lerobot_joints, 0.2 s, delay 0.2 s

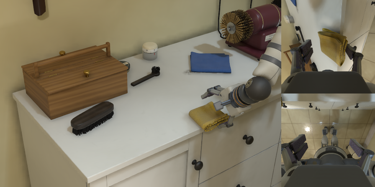R joints 158 7 97 85 -45 -104 86, 280 26 271, 0 0 -100, 0 -100 0, 120. L joints 157 -13 -46 136 -57 63 -44, 429 352 39, 71 -4 -70, -70 3 -72, 95. Torso joints 379. Camera -424 1227 814, 71 -49 -51, -57 -82 -1
{"right_j1.pos": 158.0, "right_j2.pos": 7.2, "right_j3.pos": 97.0, "right_j4.pos": 85.0, "right_j5.pos": -44.6, "right_j6.pos": -103.6, "right_j7.pos": 86.5, "right_grip.pos": 100, "left_j1.pos": 157.4, "left_j2.pos": -12.8, "left_j3.pos": -46.5, "left_j4.pos": 136.2, "left_j5.pos": -56.7, "left_j6.pos": 63.5, "left_j7.pos": -43.9, "left_grip.pos": 79, "t1.pos": 379.1}

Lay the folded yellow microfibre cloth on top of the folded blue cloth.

{"right_j1.pos": 158.0, "right_j2.pos": 7.2, "right_j3.pos": 97.0, "right_j4.pos": 85.0, "right_j5.pos": -44.6, "right_j6.pos": -103.6, "right_j7.pos": 86.5, "right_grip.pos": 100, "left_j1.pos": 157.4, "left_j2.pos": -12.7, "left_j3.pos": -46.5, "left_j4.pos": 136.2, "left_j5.pos": -56.7, "left_j6.pos": 63.5, "left_j7.pos": -43.9, "left_grip.pos": 38, "t1.pos": 379.1}
